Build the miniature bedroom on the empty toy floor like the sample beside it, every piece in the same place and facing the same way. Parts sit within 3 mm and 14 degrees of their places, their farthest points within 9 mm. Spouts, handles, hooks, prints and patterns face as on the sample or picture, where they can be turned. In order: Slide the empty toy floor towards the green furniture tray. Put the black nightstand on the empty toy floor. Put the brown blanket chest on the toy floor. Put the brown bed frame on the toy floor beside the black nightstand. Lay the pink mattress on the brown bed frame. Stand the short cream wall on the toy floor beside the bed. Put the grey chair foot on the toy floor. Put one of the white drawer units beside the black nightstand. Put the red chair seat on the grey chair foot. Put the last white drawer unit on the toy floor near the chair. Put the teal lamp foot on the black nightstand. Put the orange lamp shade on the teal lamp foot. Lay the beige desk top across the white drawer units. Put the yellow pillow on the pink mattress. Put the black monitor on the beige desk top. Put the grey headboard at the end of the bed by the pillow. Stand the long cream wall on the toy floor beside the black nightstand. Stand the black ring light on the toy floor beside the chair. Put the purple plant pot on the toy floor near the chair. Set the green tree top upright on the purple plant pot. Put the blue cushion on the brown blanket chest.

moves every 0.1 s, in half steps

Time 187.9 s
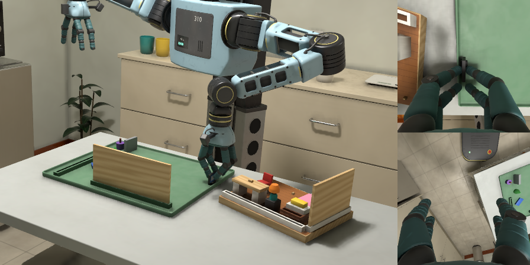C518 R407570687500600500563500422112t519434631i519566631m481566631r481434631e406528763 L520634587500600500413500549004t519510632i519490632m481490631r481510631e589554608

Lt500499500i500501500m500505500r500495500
Lt500497499i500503499m500501500r500499500
Lt500492496i500511495m500507496r500492496
Lt500487494i500519491m500515492r500485492
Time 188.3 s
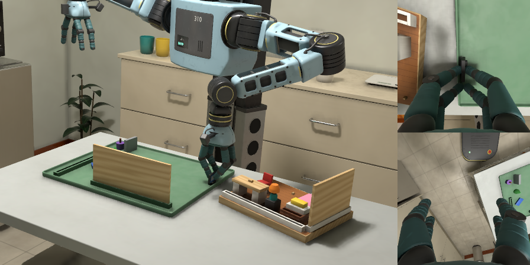C518 R406570687500600500563500422112t519434631i519566631m481566631r481434631e406528763 L520634587500600500413500549002t519508632i519490632m481493631r481506631e589554608

Lt500484492i500524487m500519489r500481489
Lt500485493
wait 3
L500492500500498500500
L502474498500496500500
L507450493500486500500
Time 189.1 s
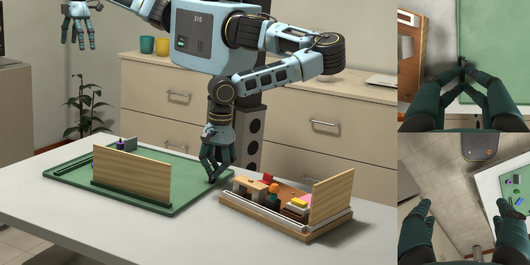C518 R406570687500600500563500422112t519434631i519566631m481566631r481434631e406528763 L520632587500600500412500548000t519507631i519491632m481494630r481505630e590554608

L521424470500456502500
L534408447500422500500e524512524
L548416426500392500500
L553436418500374500500
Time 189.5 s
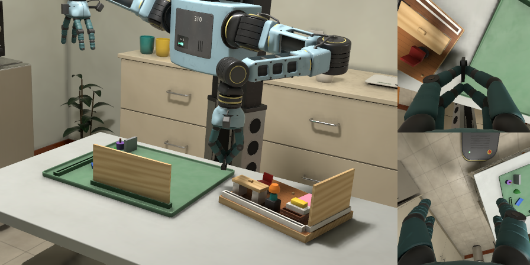C518 R407570687500600500563500422112t519434631i519566631m481566631r481434631e406528763 L526618578500600500400500504000t519507631i519491632m481494630r481505630e594555612

L555462412500368500500
L555480412500372498500
L548498426500396498500
L537510445500426498500
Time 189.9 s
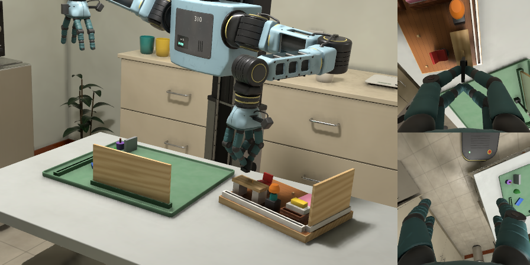C518 R407570687500600500563500422112t519434631i519566631m481566631r481434631e406528763 L535615564500600501421500439000t519507631i519491632m481494630r481505630e594555612

L523512468498458500500
L511508485
hold
hold
hold
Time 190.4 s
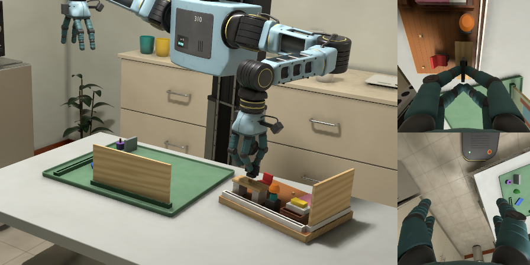C518 R407570687500600500563500422112t519434631i519566631m481566631r481434631e406528763 L537617560499600500429500429000t519507631i519491632m481494630r481505630e593554612

L500502500502500494500
L500504498505500492500
L500506498505500492500
L500506500
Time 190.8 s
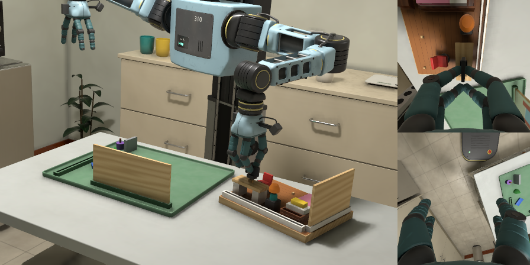C518 R407570687500600500563500422112t519434631i519566631m481566631r481434631e406528763 L537618560503600502429504430000t519507631i519491632m481494630r481505630e592554610

L502506502
L502506504
L500506504
L500506502
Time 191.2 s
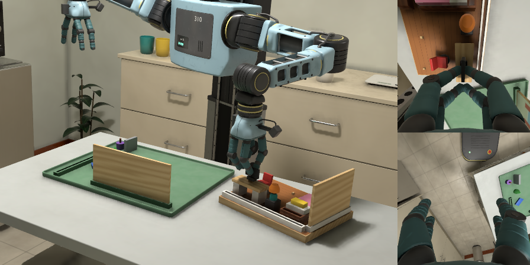C518 R407570687500600500563500422112t519434631i519566631m481566631r481434631e406528763 L537619560503600503429504430000t519507631i519491632m481494630r481505630e591554610

hold
hold
hold
L500500502
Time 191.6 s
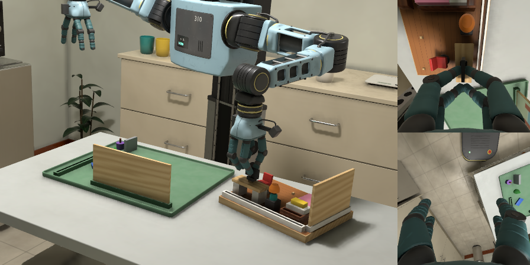C518 R407570687500600500563500422112t519434631i519566631m481566631r481434631e406528763 L537619560504600502429504429000t519507631i519491632m481494630r481505630e591554610

L500496504
hold
L498496504
L498500504
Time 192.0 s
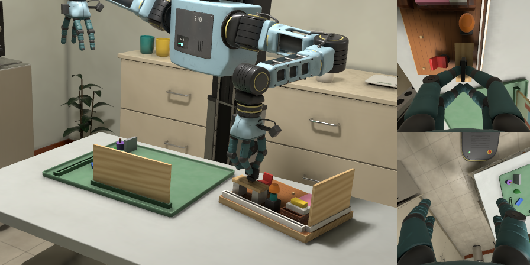C518 R407570687500600500563500422112t519434631i519566631m481566631r481434631e406528763 L537619560504600503429504430000t519507631i519491632m481494630r481505630e591554610

L500502504
L500506504
L502506504
hold
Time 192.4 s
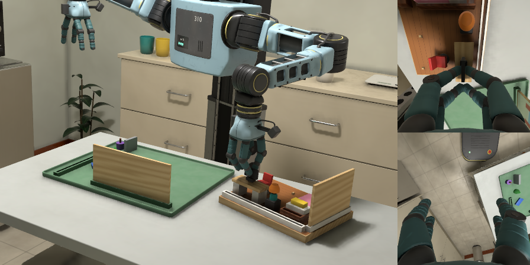C518 R407570687500600500563500422112t519434631i519566631m481566631r481434631e406528763 L537620560503600502429504430000t519507631i519491632m481494630r481505630e591553610

hold
L500502502
hold
hold
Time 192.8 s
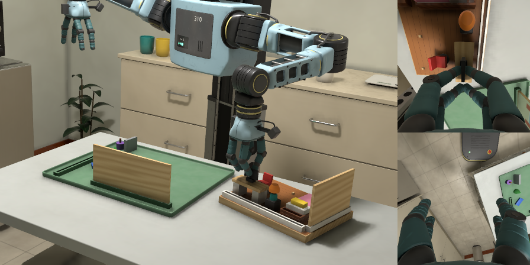C518 R407570687500600500563500422112t519434631i519566631m481566631r481434631e406528763 L537620560504600502429504430000t519507631i519491632m481494630r481505630e591553610

L502506502
L502510502
L502510502
hold
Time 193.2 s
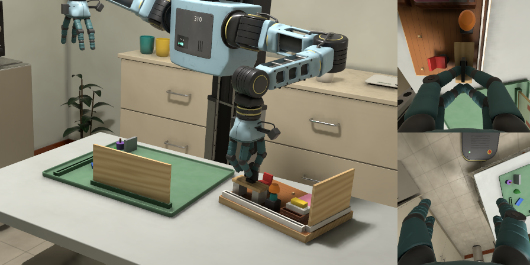C518 R406570687500600500563500422112t519434631i519566631m481566631r481434631e406528763 L537621560504600502429504430000t519507631i519491631m481494630r481505630e591553610

L500508502502500500500
hold
hold
L502504502t500490495i500518491m500514493r500486493
L502500502t500496499i500506498m500505498r500495498
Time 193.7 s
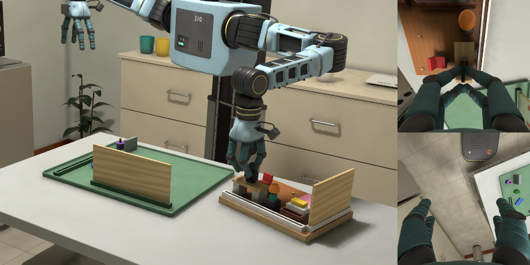C518 R406570687500600500563500422112t519434631i519566631m481566631r481434631e406528763 L537621560504600503429505430000t519507631i519491631m481494630r481505630e591553609

Lt500501500i500499500m500499500r500501500
L500498502t500503500i500497500m500497500r500503500
L500482502t500505500i500495500m500495500r500505500
L498464504t500508499i500493499m500494500r500507500e500506502
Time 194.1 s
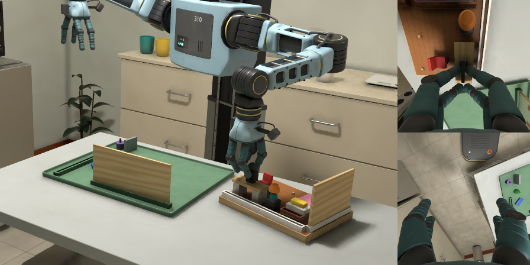C518 R406570687500600500563500422112t519434631i519566631m481566631r481434631e406528763 L537621560504600503429505430005t519510631i519488632m481492630r481507631e591553609

L487456515500504500500t500506499i500495499m500494500r500507500
L471464532500510500500t500503500i500498500m500495501
L445478558500522500500
L419490582500534502500i500501500
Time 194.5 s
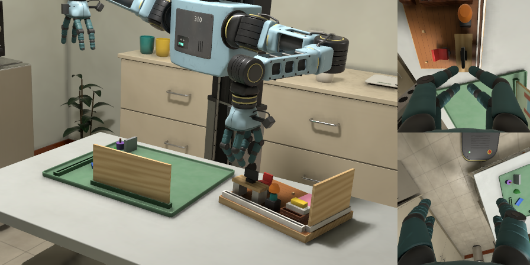C518 R407570687500600500563500422112t519434631i519566631m481566631r481434631e406528763 L534614563504600503427505432017t519516631i519483631m481486631r481514631e591554609

L401496600500544502500
L393498610500550502500
L388500613500556502500r500501501
L388500615500562502500
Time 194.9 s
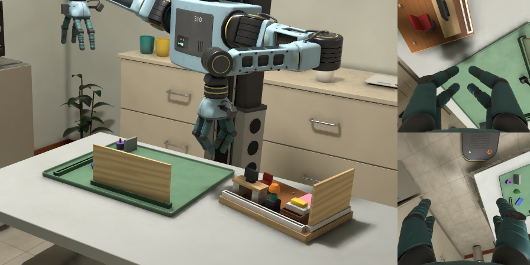C518 R407570687500600500563500422112t519434631i519566631m481566631r481434631e406528763 L517614579504600501412504452016t519516631i519484631m481485631r481515631e585552605

L388500613502566504500
Re500498498 L388500613502566504500e402470450
L388500613502566504500e388466453
L388500615502566502500e373462457
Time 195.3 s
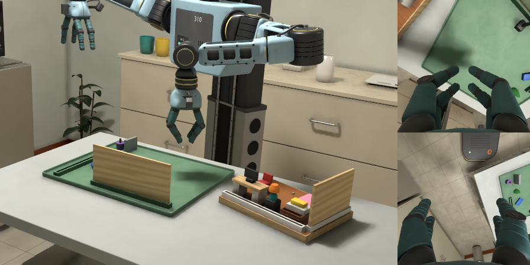C518 R407570687500600500563500422112t519434631i519566631m481566631r481434631e406527763 L498614598503600499401503488016t519516631i519484631m481485631r481516631e570547596

L388500615502566502500e358470468
L388502615504564502500e353476480
L388504613504560504500e348482495
L390512611504556504500
